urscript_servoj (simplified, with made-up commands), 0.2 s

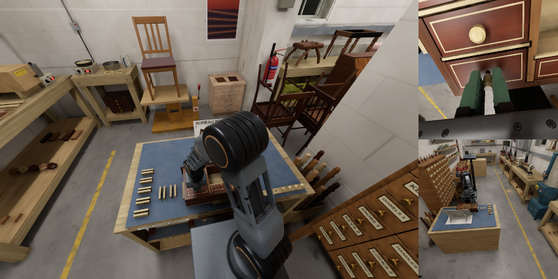R joints -26 23 131 0 27 26, 362 146 897, -1 0 -100, -2 -100 0, 15. Torso joints 531. Base. Head -11 44. Camera 20 151 1562, 70 -14 -70, -19 -98 0
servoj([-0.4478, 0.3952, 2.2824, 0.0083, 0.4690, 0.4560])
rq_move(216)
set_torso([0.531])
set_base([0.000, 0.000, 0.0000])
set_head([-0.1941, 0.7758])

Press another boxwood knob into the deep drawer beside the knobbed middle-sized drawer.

servoj([-0.4499, 0.4175, 2.2844, 0.0083, 0.4449, 0.4579])
rq_move(255)
set_base([0.000, 0.000, 0.0001])
set_head([-0.1963, 0.7763])
